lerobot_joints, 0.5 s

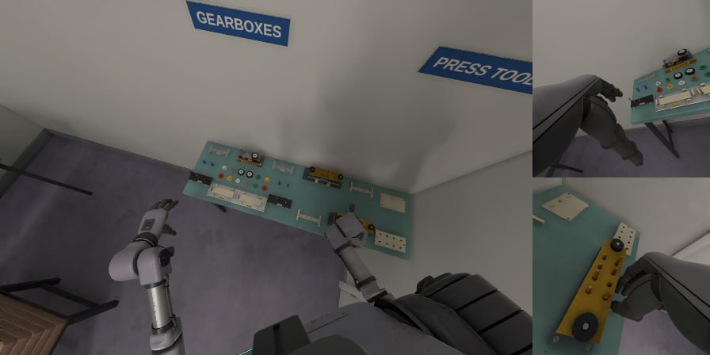R joints -32 10 103 -14 -91 143, 150 -407 53, 16 4 -99, -70 -70 -14, 17, tips 15 31 124, 22 62 125, 5 63 125, -11 40 66, -27 38 59. L joints -14 14 123 22 -59 -7, 436 276 231, 21 -9 -97, -94 24 -23, 96, tips 15 12 123, 26 -105 124, 5 -106 125, -16 -106 122, -40 -102 103. Torso joints 646. Base. Camera 213 -19 933, 34 -13 -93, -35 -94 0
{"right_j1.pos": -31.7, "right_j2.pos": 9.6, "right_j3.pos": 103.3, "right_j4.pos": -13.6, "right_j5.pos": -90.9, "right_j6.pos": 142.9, "right_grip.pos": 18, "right_thumb_x.pos": 15.2, "right_thumb_y.pos": 30.6, "right_thumb_z.pos": 124.0, "right_index_x.pos": 21.8, "right_index_y.pos": 62.2, "right_index_z.pos": 125.0, "right_middle_x.pos": 5.0, "right_middle_y.pos": 63.0, "right_middle_z.pos": 125.3, "right_ring_x.pos": -11.3, "right_ring_y.pos": 40.2, "right_ring_z.pos": 65.6, "right_little_x.pos": -27.1, "right_little_y.pos": 37.8, "right_little_z.pos": 59.4, "left_j1.pos": -14.1, "left_j2.pos": 14.2, "left_j3.pos": 123.2, "left_j4.pos": 21.9, "left_j5.pos": -58.5, "left_j6.pos": -6.7, "left_grip.pos": 100, "left_thumb_x.pos": 15.0, "left_thumb_y.pos": 12.0, "left_thumb_z.pos": 123.1, "left_index_x.pos": 25.9, "left_index_y.pos": -105.4, "left_index_z.pos": 124.4, "left_middle_x.pos": 5.0, "left_middle_y.pos": -106.2, "left_middle_z.pos": 125.3, "left_ring_x.pos": -16.1, "left_ring_y.pos": -106.4, "left_ring_z.pos": 121.7, "left_little_x.pos": -39.7, "left_little_y.pos": -102.0, "left_little_z.pos": 103.2, "t1.pos": 645.5, "forward.pos": 0.0, "left.pos": 0.0, "turn_left.pos": 0.0}

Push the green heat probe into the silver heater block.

{"right_j1.pos": -34.3, "right_j2.pos": 8.4, "right_j3.pos": 106.7, "right_j4.pos": -14.9, "right_j5.pos": -91.7, "right_j6.pos": 142.8, "right_grip.pos": 19, "right_thumb_x.pos": 15.3, "right_thumb_y.pos": 30.0, "right_thumb_z.pos": 124.3, "right_index_x.pos": 22.3, "right_index_y.pos": 63.7, "right_index_z.pos": 124.9, "right_middle_x.pos": 5.0, "right_middle_y.pos": 63.2, "right_middle_z.pos": 125.4, "right_ring_x.pos": -11.5, "right_ring_y.pos": 40.2, "right_ring_z.pos": 65.7, "right_little_x.pos": -27.1, "right_little_y.pos": 37.7, "right_little_z.pos": 59.5, "left_j1.pos": -14.1, "left_j2.pos": 14.1, "left_j3.pos": 123.2, "left_j4.pos": 21.9, "left_j5.pos": -58.6, "left_j6.pos": -6.7, "left_grip.pos": 100, "left_thumb_x.pos": 15.0, "left_thumb_y.pos": 11.9, "left_thumb_z.pos": 123.1, "left_index_x.pos": 25.9, "left_index_y.pos": -105.4, "left_index_z.pos": 124.4, "left_middle_x.pos": 5.0, "left_middle_y.pos": -106.2, "left_middle_z.pos": 125.3, "left_ring_x.pos": -16.1, "left_ring_y.pos": -106.3, "left_ring_z.pos": 121.7, "left_little_x.pos": -39.7, "left_little_y.pos": -102.0, "left_little_z.pos": 103.2, "t1.pos": 645.5, "forward.pos": 0.0, "left.pos": -0.1, "turn_left.pos": 0.0}
